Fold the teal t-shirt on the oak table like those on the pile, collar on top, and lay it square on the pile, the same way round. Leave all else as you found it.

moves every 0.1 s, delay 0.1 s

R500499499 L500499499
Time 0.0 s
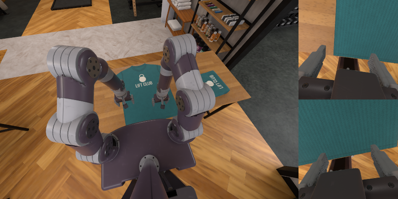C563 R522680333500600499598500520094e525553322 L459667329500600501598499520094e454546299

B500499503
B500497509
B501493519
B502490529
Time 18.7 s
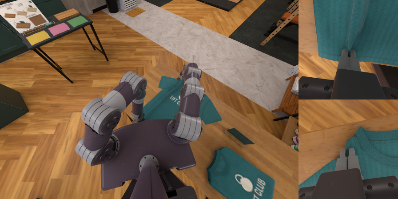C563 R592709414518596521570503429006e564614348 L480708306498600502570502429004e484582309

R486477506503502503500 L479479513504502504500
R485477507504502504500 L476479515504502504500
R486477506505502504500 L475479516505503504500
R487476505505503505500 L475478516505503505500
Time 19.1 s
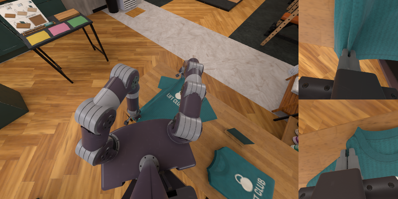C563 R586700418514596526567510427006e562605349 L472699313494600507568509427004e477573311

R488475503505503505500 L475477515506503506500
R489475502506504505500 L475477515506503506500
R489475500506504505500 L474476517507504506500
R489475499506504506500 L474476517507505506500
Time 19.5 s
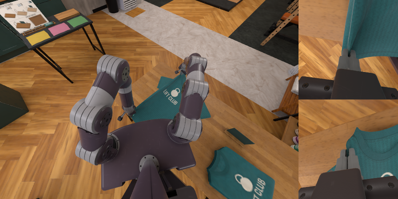C563 R582690419509594533562521425006e561594347 L462689320488598515563520425004e470564312

R490474498507504506500 L474476517507505506500
R491474498507505506500 L474476518508504506500
R490474497507505506500 L474475518508504506500
R490474497507504505500 L475475517508505506500
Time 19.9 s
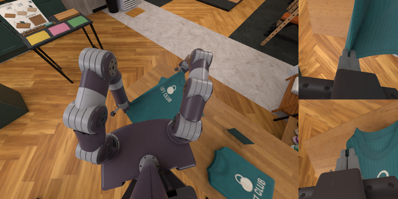C563 R578679419504591542555533423006e561583344 L451679328482595527556532424004e462556310

R491474498507504505500 L477476517508505506500
R491476498507504505500 L479479515507504506500
R492480498506503504500 L482481514506503505500
R493483499505503503500 L484484512505502503500
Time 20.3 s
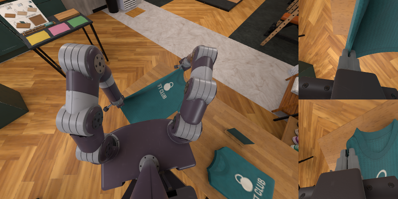C563 R574670419500586551548545424006e559575339 L442670336477590537548544424004e455549306

R494487500504502502500 L488487509504502502500
R495490500503501502500 L491491506504501502500
L495495502
L498498500501500501500
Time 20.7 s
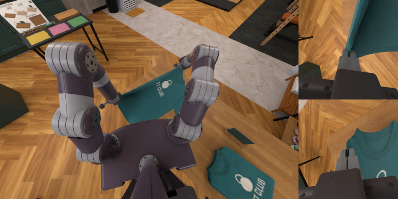C563 R572665419499583556544550426006e558572336 L438665340475587543545550426004e451546303

hold
hold
hold
hold
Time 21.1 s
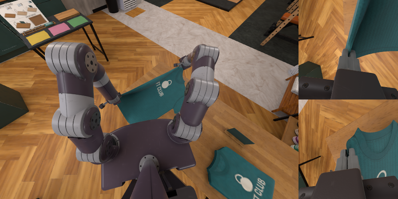C563 R572665419499583555544550426006e558572336 L437665340474587543545550426004e451546303

hold
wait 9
R498493499501501500500 L497494501501501501500
R496488500503502501500 L493490504502502502500
R494484500504502502500 L489487506504502502500
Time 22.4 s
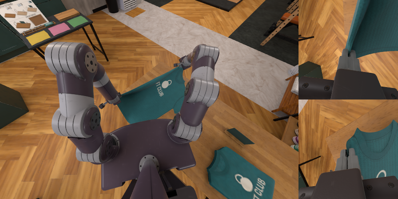C563 R572664419499583556544550426006e558571335 L437664340474586543544550426004e451546302

R492483501504502502500 L486485509505502502500
R490481501505503502500 L484482512506502503500
R488479502507503503500 L481479516506502504500
R487475503508503504500 L478476518507503505500
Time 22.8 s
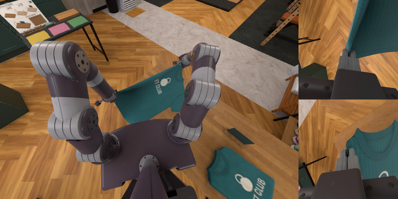C563 R569658420499579561540556427006e555568332 L432658345473583549540556428004e447543299

R486473503508503505500 L477474519509503505500
R485472504508503505500 L476472520509503505500
R484472505508503504500 L476473520509503504500
R485472505509503504500 L477473521509503504500
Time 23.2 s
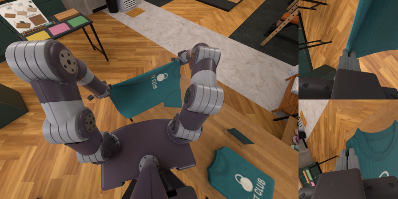C563 R563647422497572569533566433006e552566326 L423647353471575559533566433004e443539294

R485472505509503504500 L477472521509503505500
R485472505508503504500 L478472521509503505500
R486472506508503504500 L479472521509503504500
R486472506508503503500 L480472521508503503500
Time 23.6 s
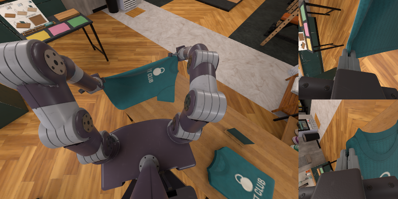C563 R557636425497563578526576440006e548565320 L414636363470565570526576440004e439537290

R487471506509503503500 L480472521508503503500
R487471507509503503500 L481472521509503504500
R489471507508503503500 L482471522509503504500
R489471506508503503500 L483471522508503503500
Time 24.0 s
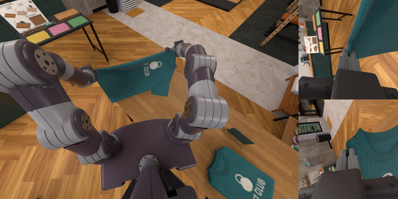C563 R551624428498553585520584449006e545566315 L406625373470555578519583448004e436536288

R490471506508503503500 L483471522508503503500
R490471506508503503500 L484471522508503503500
R490470507508503503500 L485470522508503503500
R491470507508503502500 L485470522508503503500
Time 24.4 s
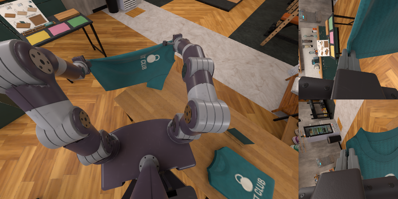C563 R547613431500543590514590458006e543566313 L399613383472545585514589457004e433537289

R491469507507503502500 L485470522508502503500
R491470507507503502500 L486470522508502502500
R491469507508503502500 L487469522508503502500
R492469508508503502500 L487469522508503502500
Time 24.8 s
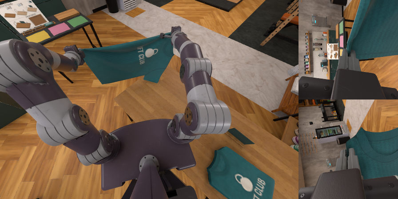C563 R543600435503533594509594467006e541566312 L393601393474534590509594467004e431538290

R492469508507503502500 L487469522507503502500
R493472507506502502500 L489472520507502502500
R494474506506502502500 L491474518506502502500
R496478505506502501500 L493478515505502501500
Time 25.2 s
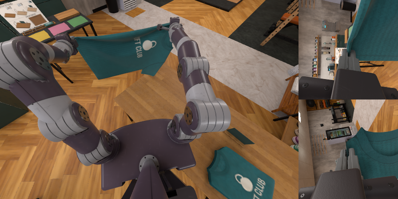C563 R539588439506524597505597476006e539566313 L388588403478525594506597476004e428540293

R497481504505502501500 L494480512505501501500
R498484502 L495484509504501501500
R498488501502501500500 L497488507503501501500
R499493500502501500500 L499493503
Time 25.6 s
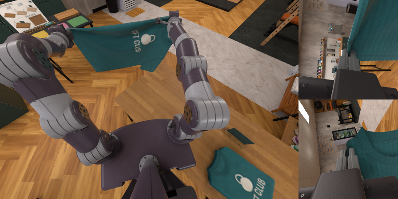C563 R538580441508518598503598482006e538565315 L385581409480519596504598482004e426542296

hold
hold
hold
hold
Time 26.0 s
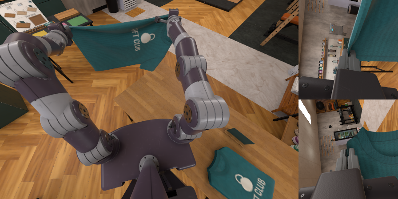C563 R537579441509517598503599483006e537566315 L385579410480517596503598483004e426542296

hold
R502499499
hold
R502499499
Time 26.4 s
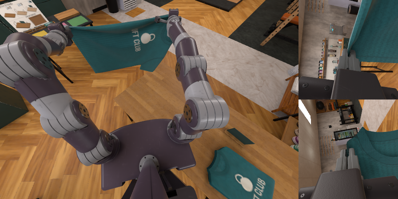C563 R537579441509516598503599483006e537566315 L385579410480517596503598483004e426542296

hold
R501499498
hold
hold
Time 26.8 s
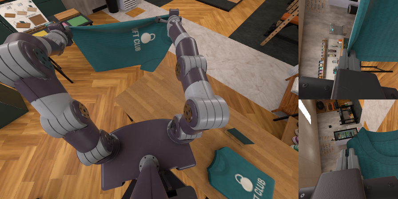C563 R538579441509516598503599483006e537566315 L385579410480518596503598483004e426542296

hold
hold
hold
hold
hold
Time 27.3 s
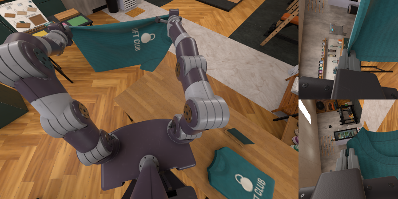C563 R538579441509516598503599483006e537566315 L385579410480518596503598483004e426542296

hold
hold
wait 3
B500501498
B500503491
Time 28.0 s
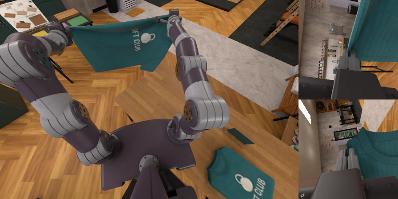C563 R538579441509516598503599483006e537566315 L385579410480518596503598483004e426542296

B501506481
B502509471
L500499499 B503511461
B503514452
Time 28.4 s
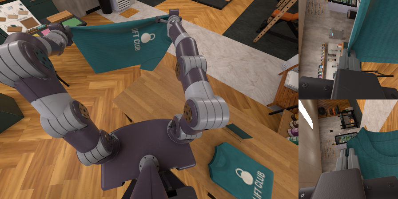C563 R538579442509516598503599483006e537566316 L385579410480517596503598483004e425542296

B504517444
B504519437
B505520431
B505522425
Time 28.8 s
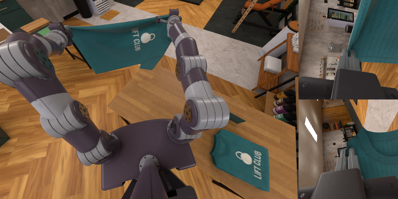C563 R538579441509516598503599483006e537566316 L385579410480518596503598483004e425542295

B506523422
B506524418
B506524418
B506524418
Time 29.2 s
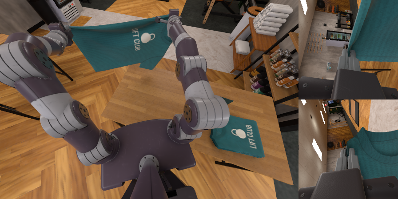C563 R538579442509516598503599483006e537566316 L385579410480518596503598483004e426542294

B506524419
B506523420
B505522424
B505521429
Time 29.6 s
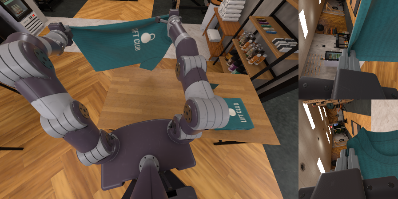C563 R538579441509516598503599483006e537566316 L385579410480517596503598483004e426542295

B504519436
B504517443
B503515451
B503512459
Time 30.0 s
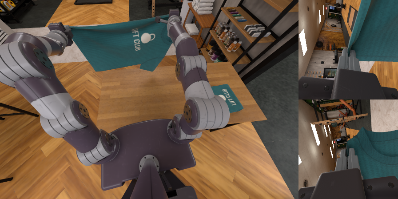C563 R538579441509516598503599483006e537566316 L385579410480517596503598483004e426542295

B502509469
B501506479
B500503489
hold
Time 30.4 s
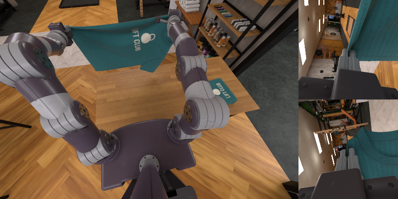C563 R538579441509516598504599483006e538566315 L385579410480517596503598483004e426542296

hold
hold
hold
hold
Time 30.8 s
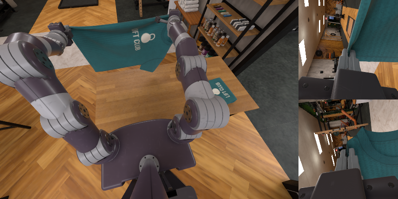C563 R538579441509516598503599483006e537566315 L385579410480517596503598483004e425542296

hold
hold
hold
hold
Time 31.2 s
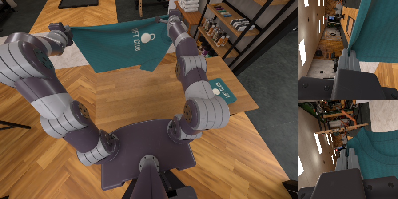C563 R538579441509516598503599483006e537566315 L385579410480517596503598483004e426542296

hold
hold
hold
hold
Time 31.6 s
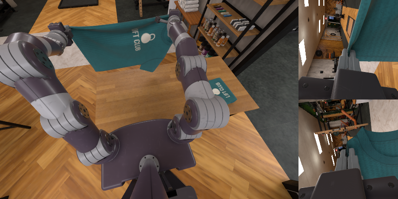C563 R538579441509516598503599483006e537566315 L385579410480517596503598483004e426542296

hold
hold
hold
hold
hold
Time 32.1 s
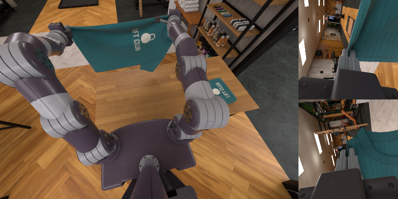C563 R538579441509516598503599483006e537566315 L385579410480517596503598483004e426542296

hold
R498500503 L498499503
R496501509 L496500508
R496502514 L496502513
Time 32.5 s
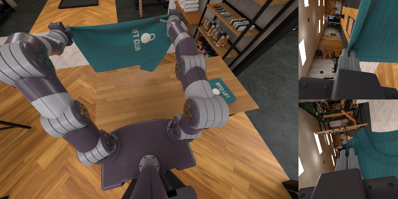C563 R537579443509516598503599483006e537566316 L384579412480517596503598483004e425543297

R496503516499499500500 L496504516
R496505518 L496505519499500500500
R496507519499500500500 L495505520
R496508519 L495507520499499500500
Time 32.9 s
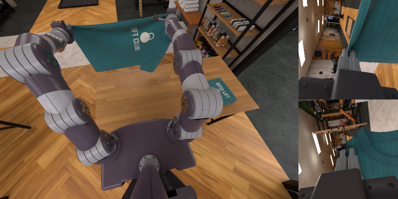C563 R535582450508518598504598482006e536567323 L383582419481519596504598482004e423548302

R496509519499500499500 L495510519499499500500
R497510516499500499500 L496510516499500500500
R498510513498500500500 L497509513499500500500
R499508509 L498507508499500500500
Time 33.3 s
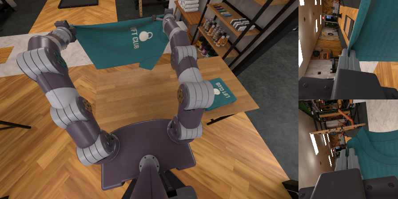C563 R534586458508520598504598479006e535569331 L381586427481521596504598480004e421555309

R500506505499500500500 L499505504499500500500
R501505498 L500504498499500500500
R502504491499500500500 L502505492
R503506486499500499500 L504507486498500500500
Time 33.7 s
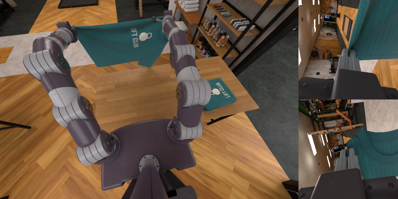C563 R533590460508522597504597477006e535570335 L380590429481523595504597478004e420559312

R505509482498500499500 L505509482498500499500
R506513479 L506514478497500499500
R506516477497500500500 L506516476497500499500
R505517476496500499500 L506518476496500500500
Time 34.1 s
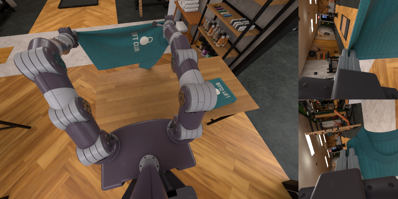C563 R535594453508524597505597475006e536571329 L382594422481526595505597475004e421554308

R505518476496500499500 L506519476496500499500
R505519476496501500500 L506519477496500499500
R505520477496501500500 L506519477496500499500
R505520478496500499500 L506520477496500499500
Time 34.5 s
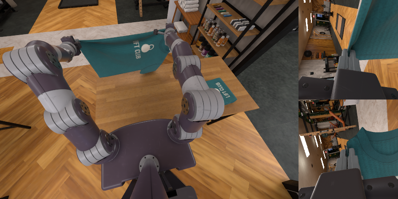C563 R537602444509530595506595470006e537571321 L384602412481531593506595470004e422550304

R506521478496500499500 L505520478496500499500
R505521478497500499500 L505520478497500500500
R505521478496500499500 L506521478496500500500
R505520478496500499500 L506520478496500499500
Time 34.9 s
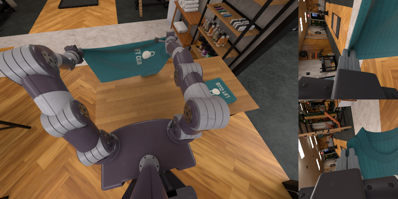C563 R538611435509534594508593465006e537574314 L386612403481536591507593465004e422548301

R505520478496500500500 L505520479496500499500
R505521478496500499500e502499488 L505521478496500499500
R506521478496501499500e501492492 L505520478496501499500e498500500
R505520478496501499500e502491493 L505520478496500499500
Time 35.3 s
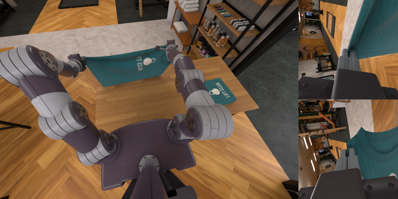C563 R540621426509540591509591460006e538575308 L388621394481541589508591460004e422548300

R505520479496500499500e501492493 L505520479495500499500
R505520479496500499500e502492494 L505520478495500499500
R506521478495500500500e501493494 L505520478496500499500
R505521478495500499500e502493495 L505520478496500499500
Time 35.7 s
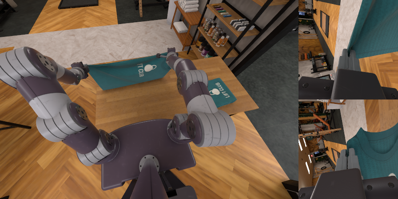C563 R542630417510545589510588454006e539572304 L389630386482547586509588454004e421548299

R505520478495500499500e501493497 L505520478495500499500
R505520479495500499500 L505520479495500499500
R506521479495500499500 L505521479495500499500
R506521479495500499500 L505520478495500499500
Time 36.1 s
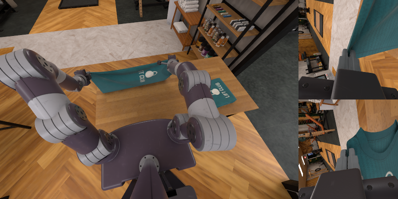C563 R544640408510551585511585448006e539570302 L391640377483553583511585448004e420549298

R506520479496501499500e501493501 L506520478495500499500e498501498
R505521478495501499500 L506520478495500499500
R505520479495500499500e501495503 L505520479496500499500e498503499
R505517482496500499500 L504518482496500499500
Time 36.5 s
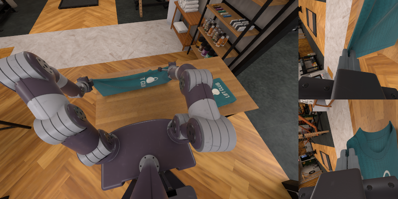C563 R545648400512557582512581442006e540568302 L393648368484559579512581443004e418551298

R504515484497500499500e501496505 L503514485496500499500e498504500
R503511488498500499500 L503511488
R503508491498500500500 L502507491498500500500
R502504495 L501503494
